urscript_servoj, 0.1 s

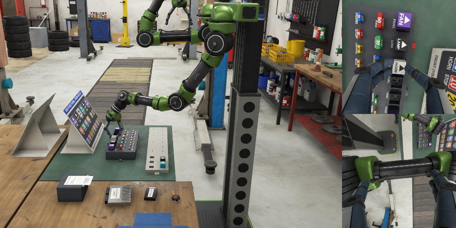R joints 0 79 130 0 111 0, 258 -224 1500, 0 0 -100, 100 0 0, 126, tips 0 -75 146, 12 74 147, -12 74 147. L joints -27 26 64 -31 -61 -148, 636 18 871, 0 21 -98, 100 2 0, 22, tips 0 20 145, 12 -19 146, -12 -19 146. Torso joints 701. Base. Camera 358 1816 1647, -3 -94 -33, -100 2 2
servoj([0.0074, 1.3707, 2.2730, 0.0053, 1.9422, -0.0035]) # right
rq_move(0) # right
set_thumb([0.000, -0.075, 0.146]) # right
set_index([0.012, 0.074, 0.147]) # right
set_middle([-0.012, 0.074, 0.147]) # right
servoj([-0.4783, 0.4613, 1.1215, -0.5398, -1.0675, -2.5791]) # left
rq_move(210) # left
set_thumb([0.000, 0.020, 0.145]) # left
set_index([0.012, -0.019, 0.146]) # left
set_middle([-0.012, -0.019, 0.146]) # left
set_torso([0.701])
set_base([0.000, 0.000, 0.0000])

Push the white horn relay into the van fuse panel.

servoj([0.0072, 1.3696, 2.2718, 0.0052, 1.9440, -0.0034]) # right
servoj([-0.4790, 0.4669, 1.0718, -0.5547, -1.0314, -2.5500]) # left
rq_move(240) # left
set_thumb([0.000, 0.003, 0.138]) # left
set_index([0.012, -0.004, 0.141]) # left
set_middle([-0.012, -0.005, 0.140]) # left
set_base([0.000, 0.000, -0.0001])
